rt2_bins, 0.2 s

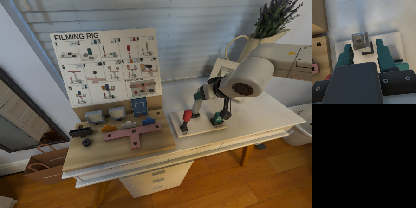R 932 26 915, 60 18 -78, 29 -96 0, 48. Base. Head 4 44. Camera 524 200 1253, 71 5 -70, 7 -100 0

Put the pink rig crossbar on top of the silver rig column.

0 117 124 144 128 128 128 126 128 128 128 128 128
